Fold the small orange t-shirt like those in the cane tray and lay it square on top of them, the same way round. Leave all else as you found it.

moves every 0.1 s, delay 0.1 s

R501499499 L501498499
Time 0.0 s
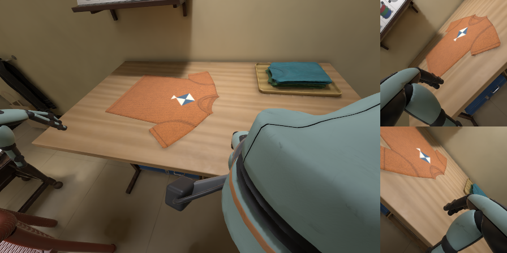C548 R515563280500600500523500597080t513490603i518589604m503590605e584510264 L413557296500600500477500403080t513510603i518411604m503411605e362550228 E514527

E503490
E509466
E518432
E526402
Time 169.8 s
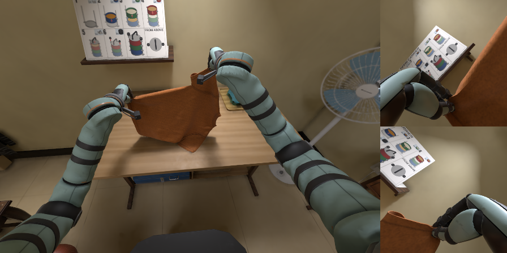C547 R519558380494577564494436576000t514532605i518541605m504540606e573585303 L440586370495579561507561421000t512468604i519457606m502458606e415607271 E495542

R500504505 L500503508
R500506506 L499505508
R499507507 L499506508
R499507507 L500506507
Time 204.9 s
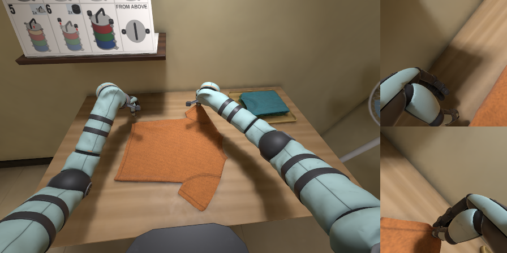C551 R512625389498599517491483598000t514533605i518541605m504540606e562585300 L438623369500600499498499400026t513480604i518441605m504442605e422599277 E495542

hold
L500503492500498500500
L499509486500496500500
L498511485500495500500
L499510486500495500500
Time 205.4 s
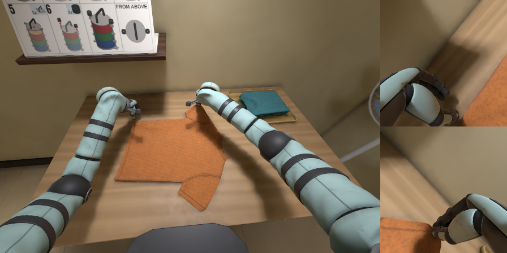C551 R512625389498599517491483598000t514533605i518541605m504540606e562585300 L437626366500600499501499400026t513480604i518441605m504442605e421602274 E495542

L500508490500495500500
L500508493500496500500
L500507496500497500500
L500506497
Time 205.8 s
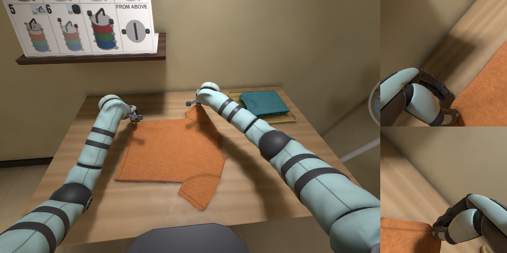C551 R512625390498599517492483598000t514533605i518541605m504540606e562585300 L437630362500600499508499400026t513480604i518441605m504442605e422606270 E495542

L500505498
L500505499
L500504499
L501503499
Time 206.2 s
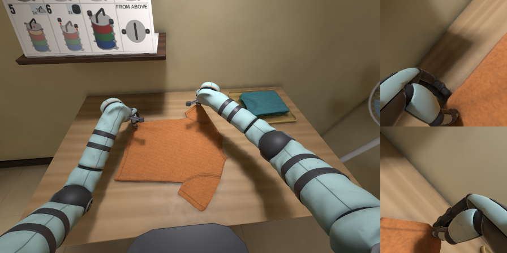C551 R512625390498599517491483598000t514533605i518541605m504540606e562585300 L437633362500600499509499400026t513480604i518441605m504442605e422607269 E495542

hold
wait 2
L500499498t500498500i500502500m500503500
L500499497t500496500i500505500m500505500
L500498496t500496500m500505500
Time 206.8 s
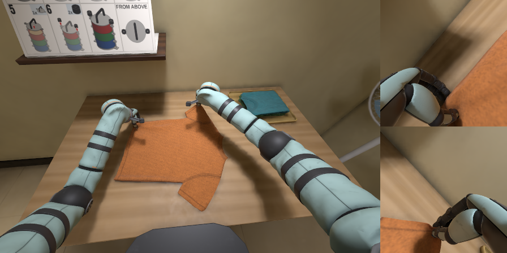C551 R512625390498599517492483598000t514533605i518541605m504540606e562585300 L437634362500600499509499400025t513480604i518441605m504442605e422607269 E495542

Lt500496500i500505500m500505500
L500499497t500497500i500505500m500505500
L501499496t500497500i500505500m500505500
Lt500497500i500505500m500505500
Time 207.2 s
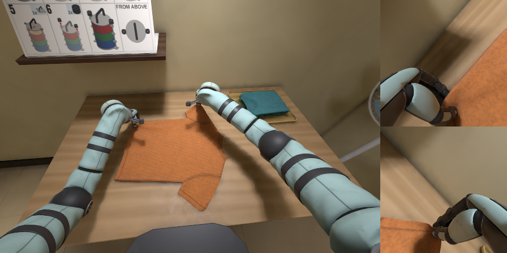C551 R512625390498599517491483598000t514533605i518541605m504540606e562585300 L437634361500600499509499400015t513475604i518447605m504448605e422608268 E495542

L500498497t500497500i500505500m500505500
L500498497t500497500i500505500m500505500
L501499497t500496500i500505500m500506500
Li500506500m500506500
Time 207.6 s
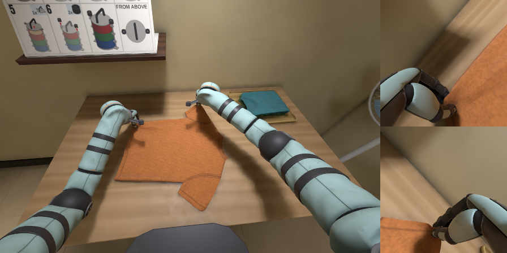C551 R512625390498599517491483598000t514533605i518541605m504540606e562585300 L437634360500600499509499400006t513472604i518453606m504454606e422608267 E495542

Lt500496500i500506499m500506499
Lt500495500i500507498m500505499
L500499499t500494500
Lt500492498i499506498m500504498
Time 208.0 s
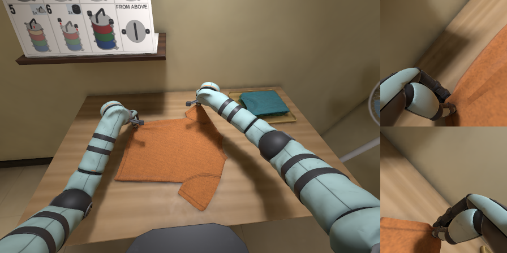C551 R512625390498599517492483598000t514533605i518541605m504540606e562585300 L437634360500600499509499400001t513471605i518456606m503459606e422608267 E495542

Lt501485495i498511496m501507497
Lt502480492i498515494m501509495
hold
hold
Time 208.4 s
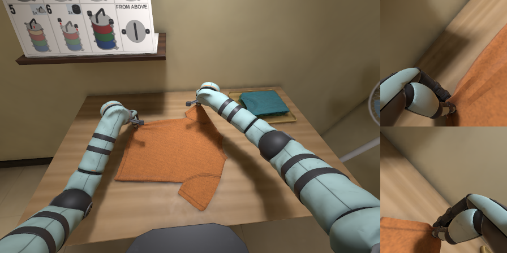C551 R512625390498599517492483598000t514533605i518541605m504540606e561585300 L437634360500600499509499400000t513470605i517457606m504459606e422608267 E495542

hold
L500492497504500501500m501508496
L500485495507500501500
L500483495508500500500
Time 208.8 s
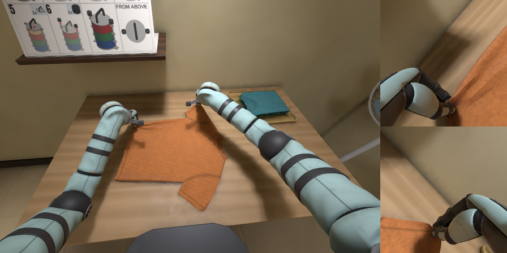C551 R512625389498599517491483598000t514533605i518541605m504540606e562585300 L437632359499600503509503400000t512471605i516458605m504460606e422609266 E495542

L500483495507500500500
L500485495507500501500
L500486495508500501500
L501486494511500501500
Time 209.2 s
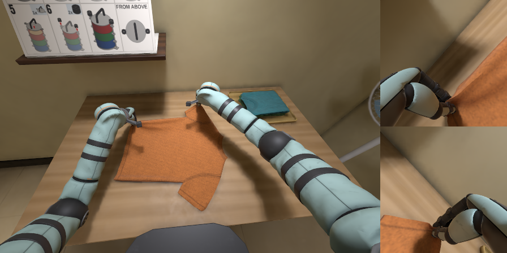C551 R512625390498599517492483598000t514533605i518541605m504540606e562585300 L437626358498599514509514401000t512471605i516458605m504460606e420611262 E495542

L501486494514500501500
L500487494515500501500
L500488493515500502500
L500491493515500502500
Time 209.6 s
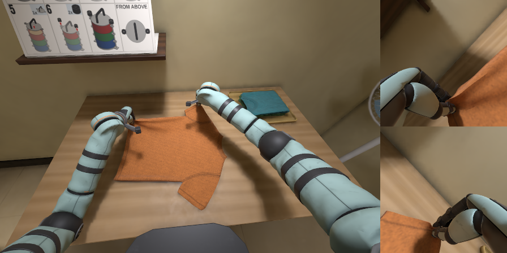C551 R512625390498599517491483598000t514533605i518541605m504540606e562585300 L437620356497594534509534407000t512471605i516458605m504460607e418614255 E495542

L501494493515500501500
L501498493510501501500
L501501493506501501500
L501505493504500500500
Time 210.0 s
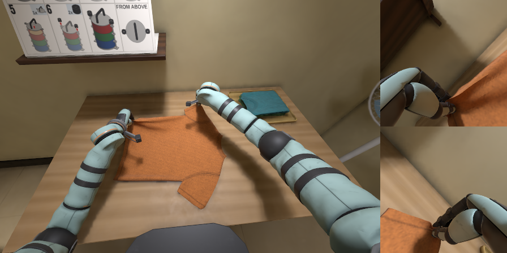C551 R512625390498599517491483598000t514533605i518541605m504540606e562585300 L437619354495586550507551414000t512470605i516458605m504460607e416617247 E495542

L501508492503500500500
L500509491503500500500
L500509492503500500500
L500509494502500500500
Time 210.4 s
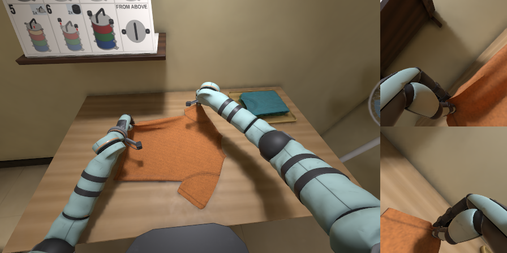C551 R512625390498599517491483598000t514533605i518541605m504540606e562585300 L437623351495584555507555417000t512470605i516458605m504460607e416619241 E495542

L500509496502500500500e499501494
L501508498500500500500e498500499
L500507500498500500500
L500506501496500500500
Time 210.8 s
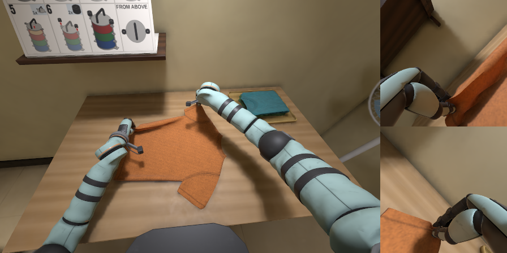C551 R512625390498599517491483598000t514533605i518541605m504540606e562585300 L437627350495583555507556417000t512470605i516458605m504460607e416620238 E495542

L500505502496500500500
L500505503496500500500
L500504504496500500500
L500502502
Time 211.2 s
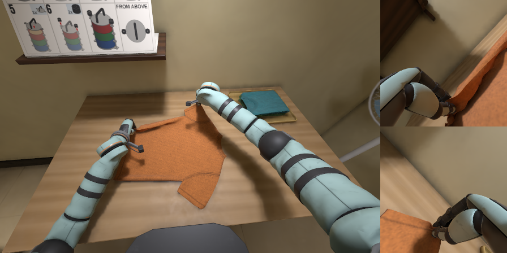C551 R512625390498599517491483598000t514533605i518541605m504540606e562585300 L437630351495586550507550414000t512470605i516458605m504460607e416619240 E495542

L500500500
hold
hold
L500498502497500499500
L500498505494500499500
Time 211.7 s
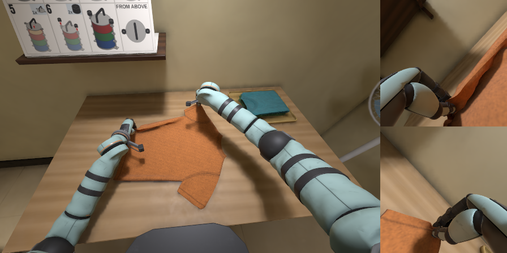C551 R512625390498599517491483598000t514533605i518541605m504540606e562585300 L437631352495587549507549413000t512470605i516458605m504460607e416619242 E495542

L500497505493500500500
L501497505492500500500
L501497505492500499500
L501497505492500499500
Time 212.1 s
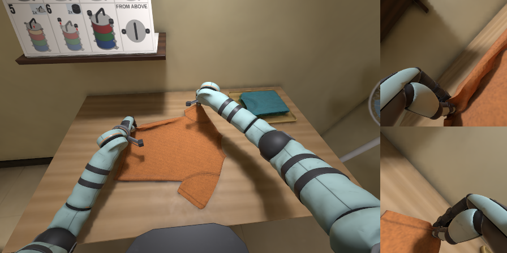C551 R512625390498599517491483598000t514533605i518541605m504540606e562585300 L437631354496592540508540409000t512470605i516458605m504460607e416617247 E495542

L500498505493500499500
L500497505493500500500
L500497505492500500500
L501498504492500499500
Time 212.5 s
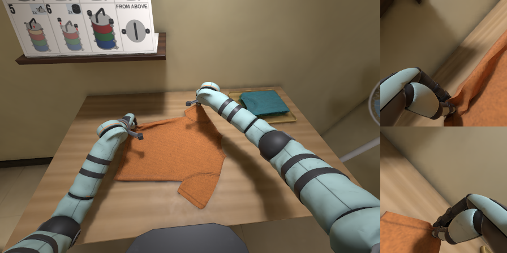C551 R512625390498599517492483598000t514533605i518541605m504540606e562585300 L437630356497596529508529405000t512471605i516458605m504460606e417615253 E495542

L501498505493500499500
L500497505494500500500
L500497502496500500500
hold
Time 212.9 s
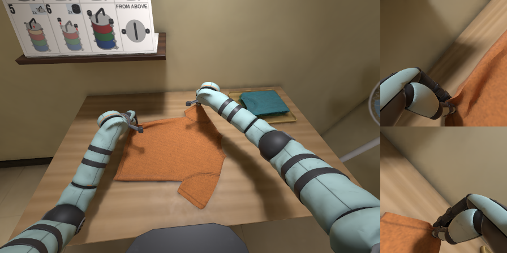C551 R512625389498599517492483598000t514533605i518541605m504540606e562585300 L437630358498598518508518402000t512471605i516458605m504460606e418612259 E495542

hold
hold
L500498500t502483494i500509496m500504497
L500498502t500503501i502489503m498485503
L500497503t500529501i502467503m499465503
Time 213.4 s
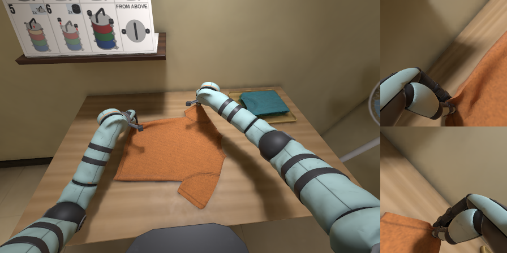C551 R512625390498599517492483598000t514533605i518541605m504540606e562585300 L437630359498598517508517402000t512471605i516458605m504460606e419612260 E495542

L500497504t500540498i501456500m499457500
L500496504i500465497
L500496503i500479495m501482496
L500496503i500490497m500490497
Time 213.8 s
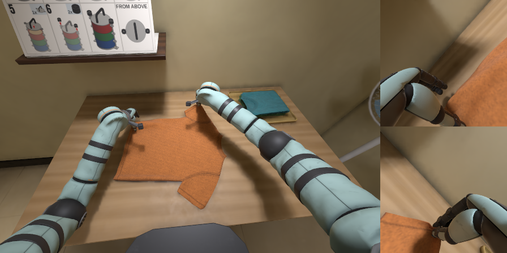C551 R512625389498599517492483598000t514533605i518541605m504540606e562585300 L437629361498599517508517402070t512503605i518421607m503420608e419611262 E495542

L500496503m500494498
L500496502
L500496501
hold
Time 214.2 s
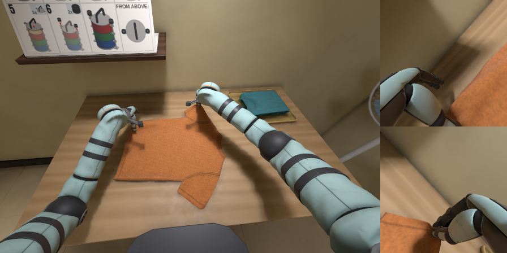C551 R512625389498599517491483598000t514533605i518541605m504540606e562585300 L437629362498599517508517402080t512511603i518412605m503411605e419610263 E495542

hold
hold
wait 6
L501494501498501500500t500490501i500506500m500506500
L501490502496502500500t500485501i500512500m500512500
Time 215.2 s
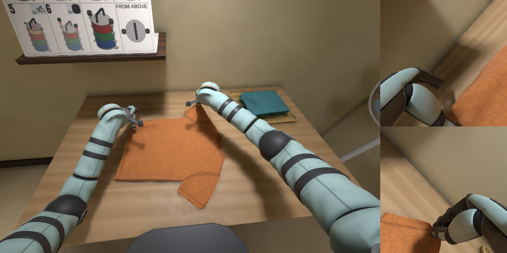C551 R512625389498599517491483598000t514533605i518541605m504540606e562585300 L437628362498599517508517402080t512510603i518412605m503410605e419610264 E495542

L500489502495502500500t500485501i500512500m500513500
L500490502495502500500t500488500i500512500m500513500
L500492502496502500500t500488500i500513500m500512500
L500493502496502500500t500487500i500513500m500512500
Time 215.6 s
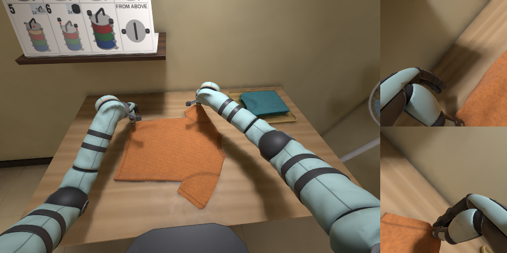C551 R512625389498599517492483598000t514533605i518541605m504540606e562585300 L437624364499600510505510401054t512493605i518427605m503426605e420607268 E495542

L501494502497502499500t500488500i500512500m500512500
L501496502498501500500t500490500i500505500m500512500
L500496502499501500500t500497500i500505500m500505500
L500496502499501500500t500497500i500504500m500505500
